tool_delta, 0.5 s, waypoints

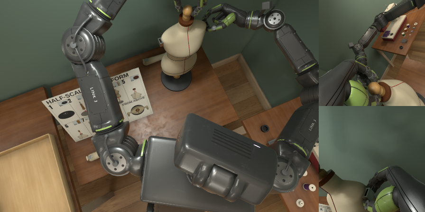R 167 699 494, -87 35 -35, -38 -1 93, 19, tips 16 28 125, 24 63 125, 7 63 125, -10 43 56, -22 42 51. L 79 569 457, 0 100 0, -99 0 14, 24, tips 15 -26 125, 24 -66 126, 6 -66 125, -10 -42 56, -22 -41 51. Base. Camera 1109, -1 97 26, 100 1 0

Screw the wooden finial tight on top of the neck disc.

R501499501500500500485t501514497i499495499m499493497r500500500l501499501 L501502499499499420511t500506500i500495500m500495500r500500500l500501500 B500500500
